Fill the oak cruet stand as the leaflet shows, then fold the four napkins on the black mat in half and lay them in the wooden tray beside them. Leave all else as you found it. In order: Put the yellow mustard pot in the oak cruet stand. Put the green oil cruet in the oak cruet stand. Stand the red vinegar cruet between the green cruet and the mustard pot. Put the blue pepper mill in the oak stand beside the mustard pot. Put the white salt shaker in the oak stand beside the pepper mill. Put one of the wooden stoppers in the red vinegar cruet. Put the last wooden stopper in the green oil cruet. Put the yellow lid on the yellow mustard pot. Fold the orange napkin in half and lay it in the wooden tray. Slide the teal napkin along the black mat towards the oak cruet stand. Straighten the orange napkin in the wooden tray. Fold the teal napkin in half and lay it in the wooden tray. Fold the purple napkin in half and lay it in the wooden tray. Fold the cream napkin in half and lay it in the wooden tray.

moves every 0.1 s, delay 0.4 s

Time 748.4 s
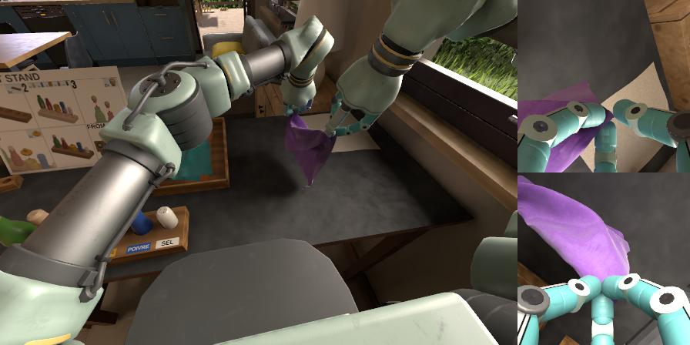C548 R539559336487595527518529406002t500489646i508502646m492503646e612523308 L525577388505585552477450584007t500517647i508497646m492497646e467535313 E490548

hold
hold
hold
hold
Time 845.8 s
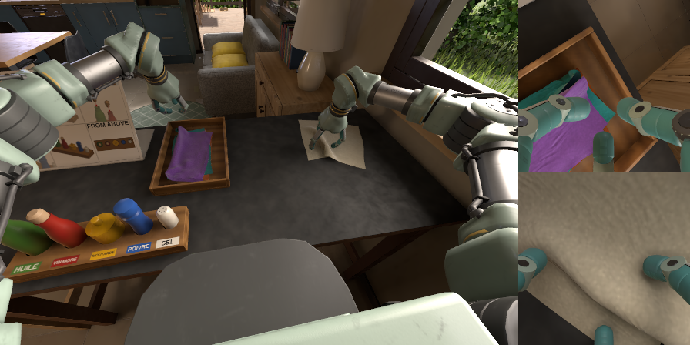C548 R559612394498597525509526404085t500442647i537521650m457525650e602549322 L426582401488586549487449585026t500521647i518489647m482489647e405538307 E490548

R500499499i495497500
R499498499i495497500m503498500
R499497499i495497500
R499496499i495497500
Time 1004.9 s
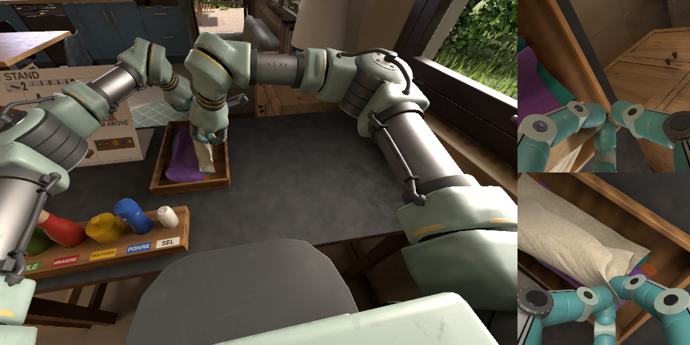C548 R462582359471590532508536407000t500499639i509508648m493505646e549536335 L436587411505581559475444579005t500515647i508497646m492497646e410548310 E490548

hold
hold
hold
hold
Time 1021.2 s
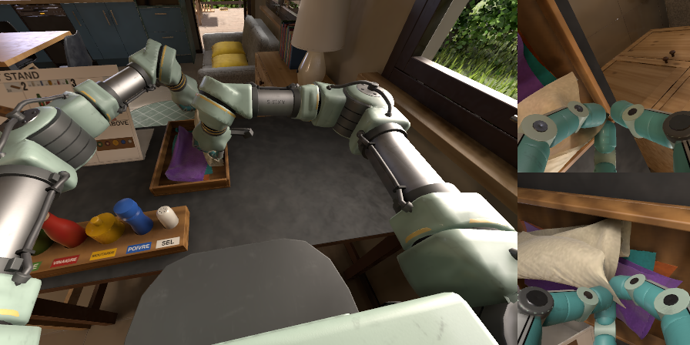C548 R462594359470586542462530413000t500499639i510508648m493505646e550549337 L441586412504580560475443578005t500515647i508497646m492497646e414547311 E490548

R502505500500502500500 L503493501
R502504500 L503494501
R502503499 L503495500
R501502499 L502496500
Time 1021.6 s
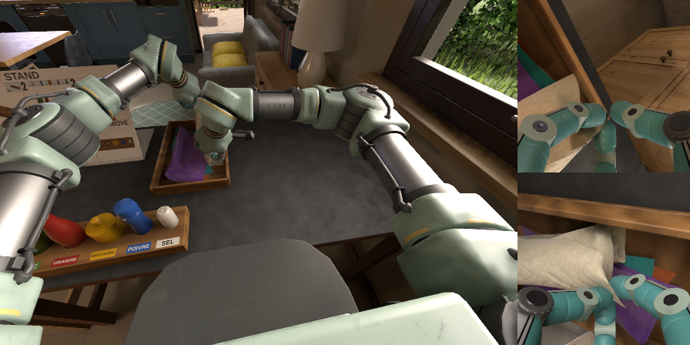C548 R463596360470586542461530413000t500499639i510507648m493505646e550550337 L442584413504580560475442578005t500515647i508497646m492497646e415546312 E490548

R501501499 L501496499
hold
hold
hold
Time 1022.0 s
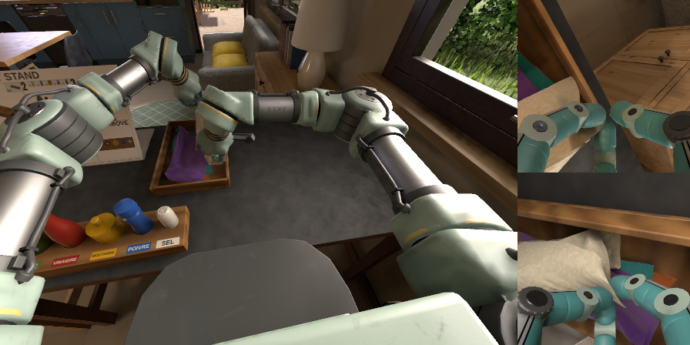C548 R463598360471586543459530413000t500499639i510507648m493505646e550551337 L443583414504580560475442578005t500515647i508497646m492497646e417545312 E490548

hold
hold
hold
hold
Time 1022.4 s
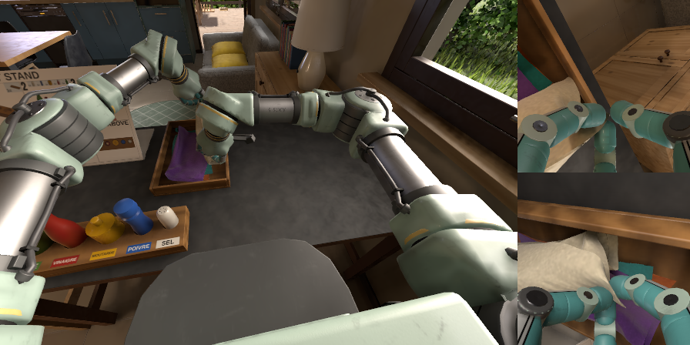C548 R463598360471586543459530413000t500499639i510507648m493505646e550551337 L443583414504580560475442578005t500515647i508497646m492497646e417545312 E490548

L501499498
L500500498
R499498499 L500501498
L499502498
R498498500500499500500 L499503498
R497498500 L498504497
R497498500500498501500 L498505497
R497498500 L497505497
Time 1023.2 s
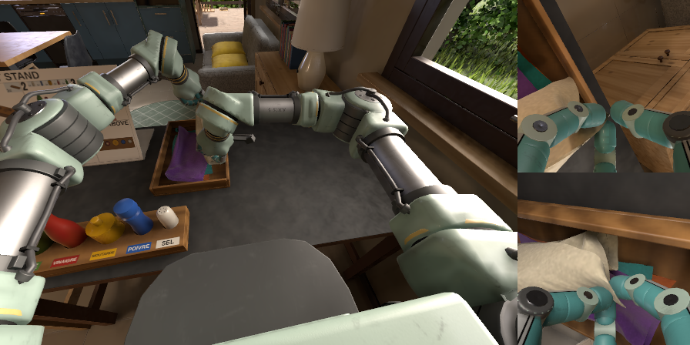C548 R463598360471586543459530413000t500499639i510507648m493505646e550551337 L443583414504579561475442578005t500515647i508497646m492497646e417546312 E490548

R497497500501498501500 L497505497
R497497500 L498505497
R496497500501498500500 L498505497
R496497500 L497505498
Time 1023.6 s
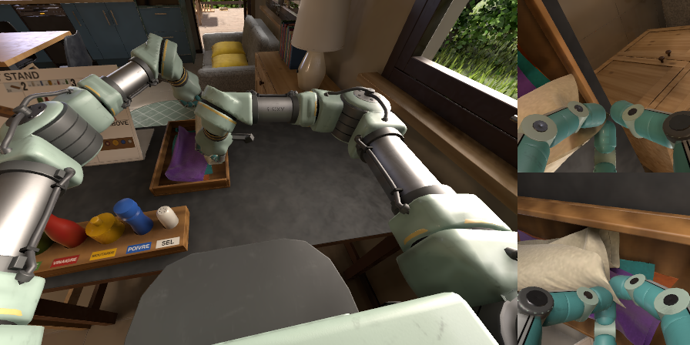C548 R462598360470586542461529413000t500499639i510507648m493505646e550552337 L442585414504579561475442578005t500515647i508497646m492497646e416547312 E490548

R496497500500498501500 L496505497
R495496500501498501500 L496505497
R495496500501498501500 L495505497
R494495500501497501500 L495505497
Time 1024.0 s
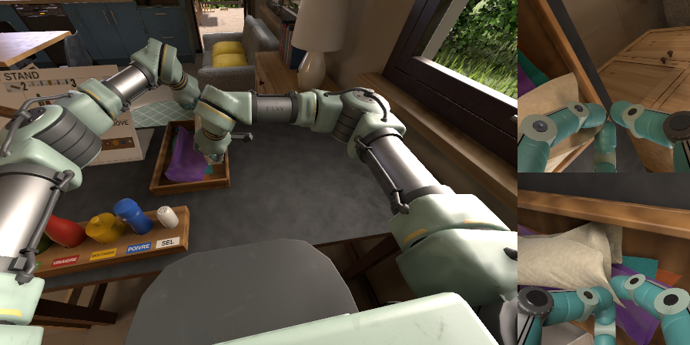C548 R461597361469585542462530412000t500499639i510507648m493505646e549551337 L441587414504580560475442578005t500515647i508497646m492497646e415548312 E490548

R493495500501497501500 L495505496
R493495500501497501500 L495505496
R493495500501497501500 L494505496
R494494500 L494505497
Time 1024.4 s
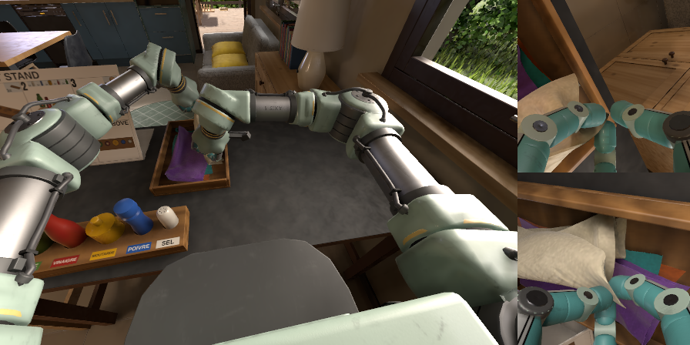C548 R459596361467585542464530412000t500499639i510507648m493505646e548552336 L440589413504580561475442578005t500515647i508497646m492497646e413550311 E490548

R494494501502498501500 L494505497499500500500
R493494501502497501500 L495505497
R493494501 L494505496
R493494500501497501500 L494505496
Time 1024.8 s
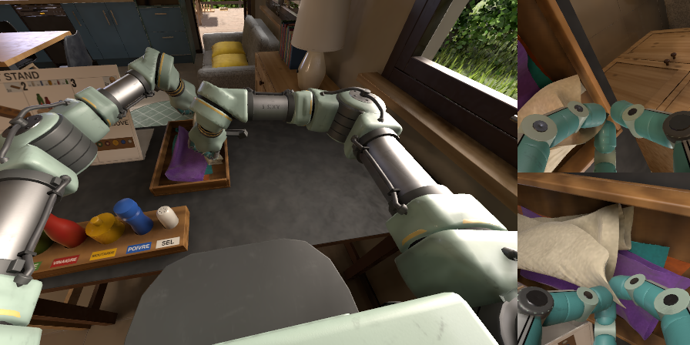C548 R456595361465584542467531411000t500499639i510507648m493505646e547551336 L438591413504579561475442578005t500515647i508497646m492497646e411551310 E490548

R493495500501498501500 L494505496
R493495500502497501500 L494505496
R493495500 L495505497
R493495500502497500500 L495504497
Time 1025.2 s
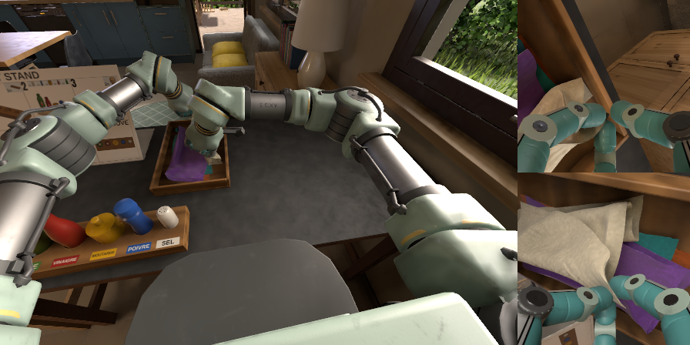C548 R454594362463583542469532410000t500499639i510508648m493505646e546551336 L436593412504580560475443578005t500515647i508497646m492497646e410552310 E490548

R493494500 L496504497
R493494500501498501500 L495504496499501500500
R493494500501498501500 L495503496
R492495501502498501500 L495503497
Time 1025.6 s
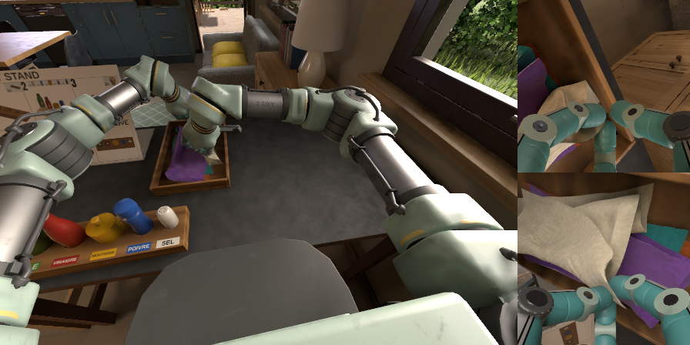C548 R452592362461582542471533410000t500499639i510508648m493506647e544551336 L434596412504580560475443578005t500515647i508497646m492497646e409553309 E490548

R492495501502498501500 L495503497
R492495501502498501500 L495503497
R492494500501498501500 L495503497
R492494500501498501500 L496502497
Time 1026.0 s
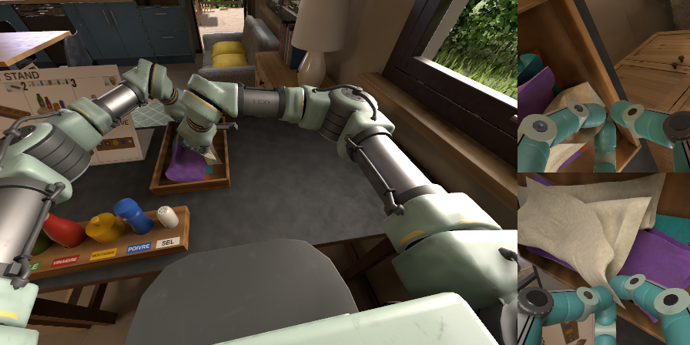C548 R449591363460581542473534410000t500499639i510508648m493506647e542550336 L432597411505580559476444579005t500515647i508497646m492497646e407554309 E490548

R492494500501498501500 L496502497
R492495500502498501500 L496502497
R492495500502498501500 L495503497
R492494500502498501500 L495503497
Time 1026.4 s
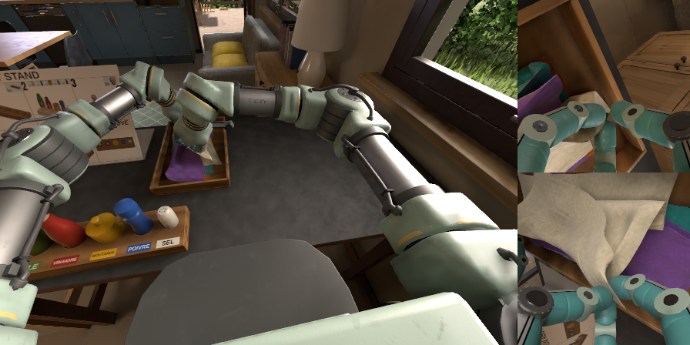C548 R446590363458580543475535410000t500499639i510508648m493506647e540550336 L430599411505581559476444579005t500515647i508497646m492497646e406555308 E490548

R493494501502498501500 L495503497499500500500e503508500
R493494501502498501500 L495502497e503507500
R493495501 L495503497
R492494500501498501500 L495503497
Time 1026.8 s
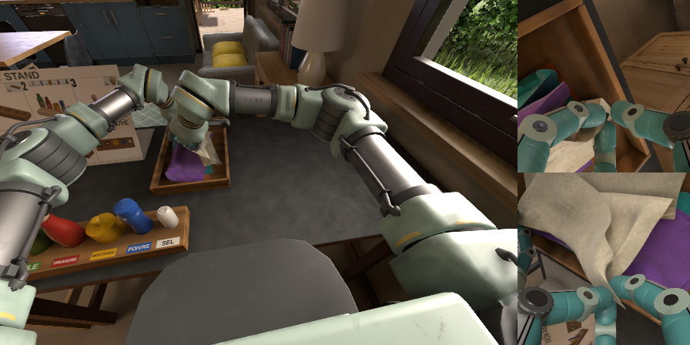C548 R443589364457579543476536410000t500499639i510508648m493506647e538550336 L428600410505581559476444579005t500515647i508497646m492497646e405556307 E490548

R492495500501498501500 L495503496
R492495500502498501500 L496502496
R494495500 L497502497
R495495500 L497501498
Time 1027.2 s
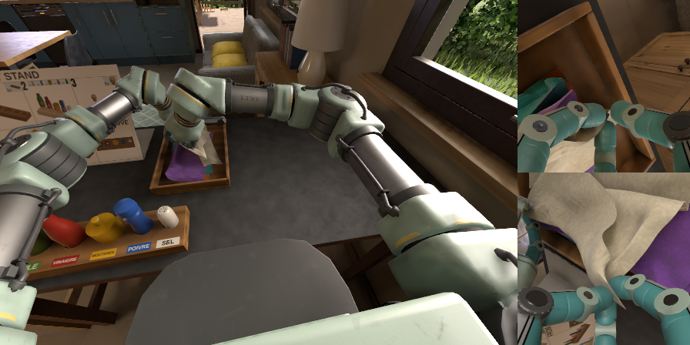C548 R440587364455578544478538410000t500499639i510508648m493506647e536549335 L427601410505581558476444580005t500515647i508497646m492497646e404558307 E490548

R497496500501499500500 L498501498
R498497499
hold
hold
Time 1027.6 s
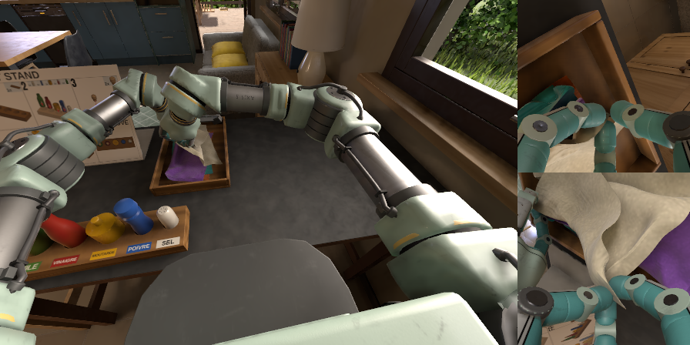C548 R438586365454577544479539410000t500499639i510508648m493506647e535549335 L425603409505581558476445580005t500515647i508497646m492497646e403559306 E490548

hold
hold
R501499498
R501499497500499500500
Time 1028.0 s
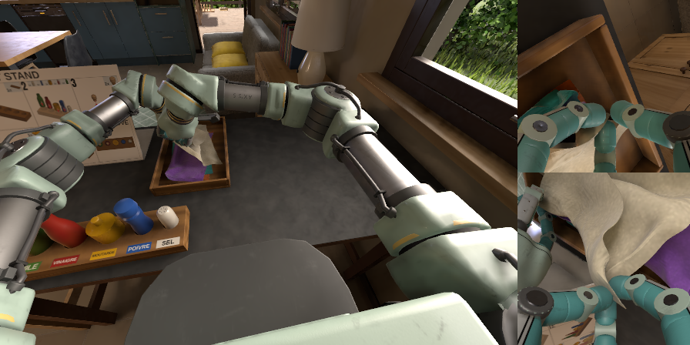C548 R437585365453577544480540410000t500499639i510508648m493506647e534549335 L424603409505581558476445580005t500515647i508497646m492497646e403559306 E490548

R500500495
R500500494500498499500
R500500493500498498500
R500500492
R500501491500498498500
R500501491500498498500
R500501491500498498500
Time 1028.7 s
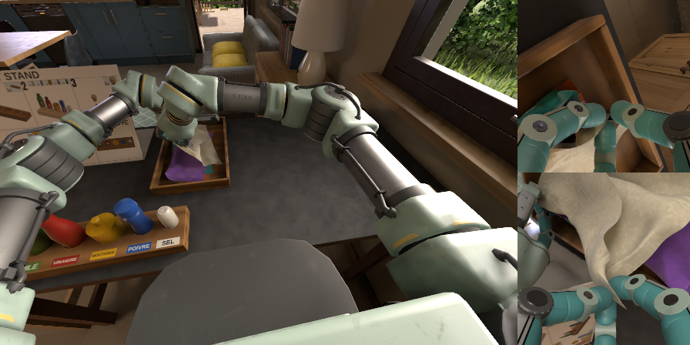C548 R436586363453577543482540410000t500499639i510508648m493506647e534549335 L424603409505581558476445580005t500515647i508497646m492497646e403559306 E490548

R499500492500498498500
R499501492500498498500
R500501492500498498500
R500501491500498498500
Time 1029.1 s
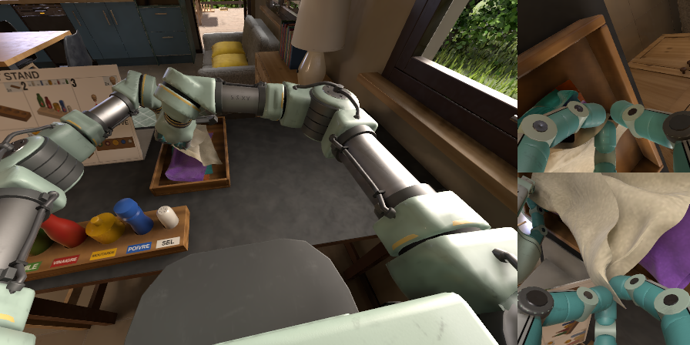C548 R436586361454578542485540410000t500499639i510508648m493506647e533548335 L424603409505581558476445580005t500515647i508497646m492497646e403559306 E490548

R500501491500498498500
R500501491500499497500
R500501492500499497500
R499502493500498498500
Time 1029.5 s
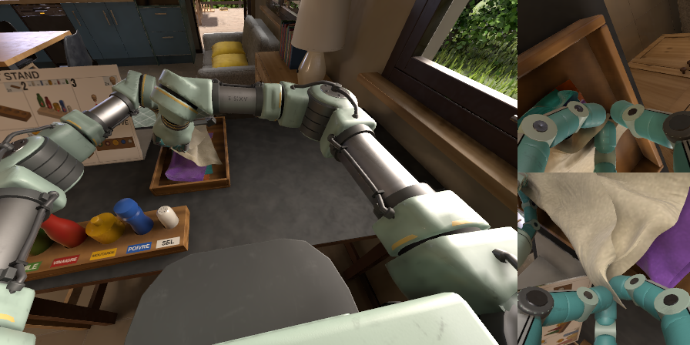C548 R435587359455579541488540409000t500499639i510508648m493506647e532548334 L424603409505581558476445580005t500515647i508497646m492497646e403559306 E490548

R500503495499498498500
R500505496499498498500
R501505496500499498500
R500506496500499498500
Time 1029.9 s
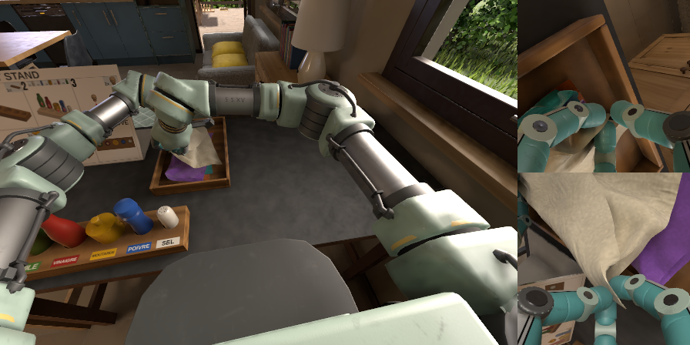C548 R435588356457581541490541409000t500499639i510508648m493506647e530547334 L424603409505581558476445580005t500515647i508497646m492497646e403559306 E490548

R500506496500499497500
R500506497
R501505497500499497500
R501505497
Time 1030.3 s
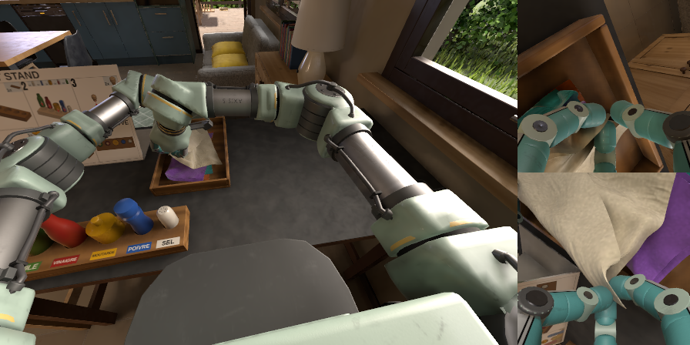C548 R435590355458582539493540409000t500499639i510508648m493506647e530547334 L424603409505581558476445580005t500515647i508497646m492497646e403559306 E490548

R501505496500499498500
R500505497500499498500
R500505497500499498500
R501504497500499498500
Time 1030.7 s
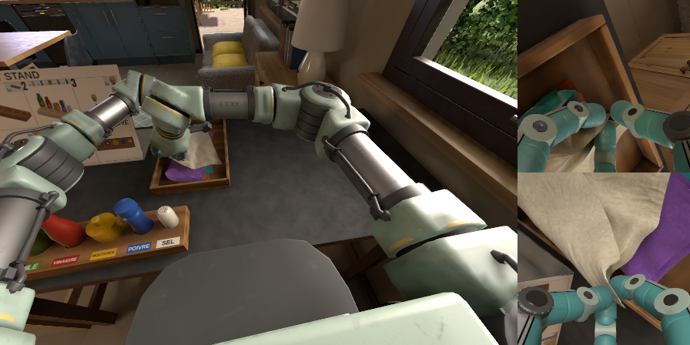C548 R435592354460583539495540409000t500499639i510508648m493506647e528548333 L424603409505581558476445580005t500515647i508497646m492497646e403559306 E490548

R501502498
R501501498
hold
R501499499
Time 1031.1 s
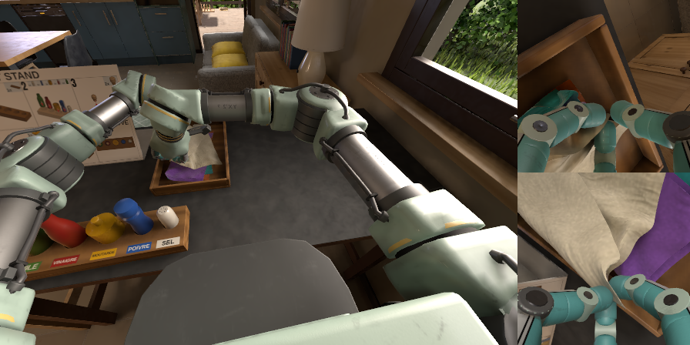C548 R434594353462584538497540409000t500499639i510508648m493506647e527548333 L424603409505581558476445580005t500515647i508497646m492497646e403559306 E490548

hold
hold
hold
hold
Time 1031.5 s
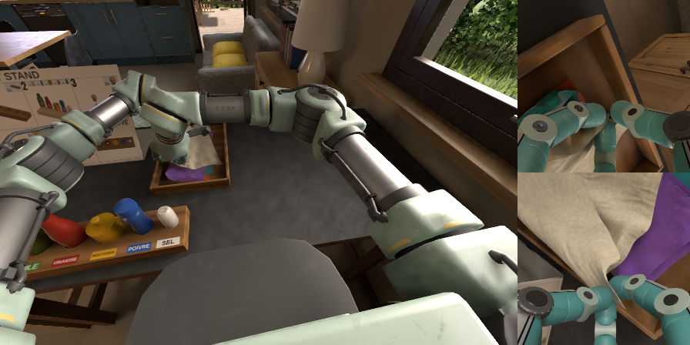C548 R434595353462584538498540409000t500499639i510508648m493506646e527548333 L424603409505581558476445580005t500515647i508497646m492497646e403559306 E490548

R502498500
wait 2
R502498499
R503499499500500499500
R504499499
R505500500500501499500
